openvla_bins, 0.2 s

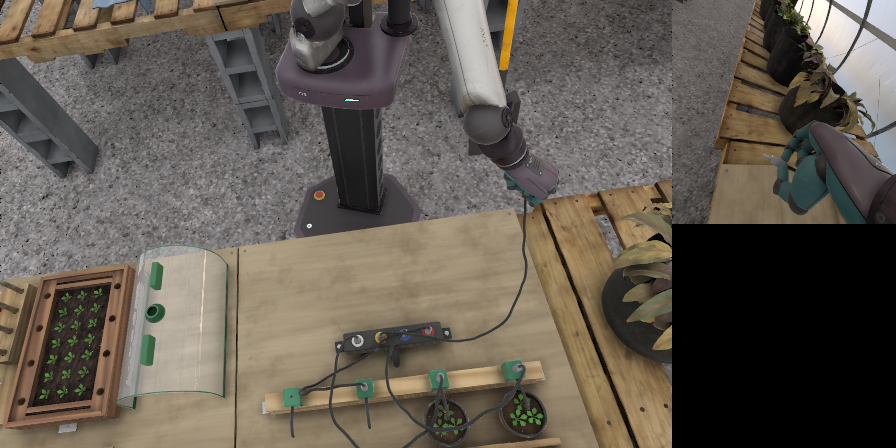R 389 -62 881, 12 45 89, 93 27 -26, 0, tips 17 34 106, 19 55 109, 7 45 63, -10 42 56, -22 41 51. Base. Camera 958, -11 -48 -87

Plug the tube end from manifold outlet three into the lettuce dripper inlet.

105 119 100 112 125 127 0 128 128 128 128 128 128 128 128 128 128 128 128 127 129 127 128 128 128
